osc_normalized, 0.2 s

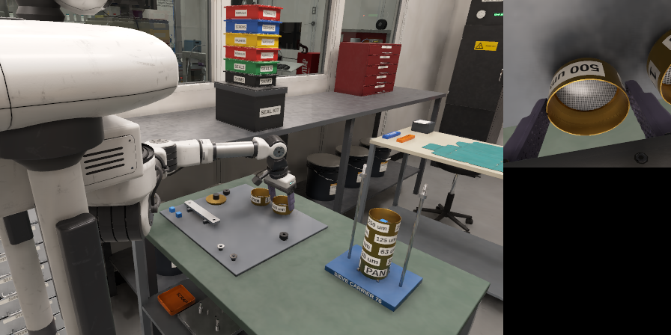R 881 114 889, 26 -2 -97, 8 100 0, 76. Base. Camera 8 -515 1440, 69 62 -37, 68 -73 4

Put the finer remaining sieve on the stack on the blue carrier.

[-0.012, -0.020, 0.178, 0.000, 0.000, 0.000, -0.23, 0.000, 0.000, 0.000]
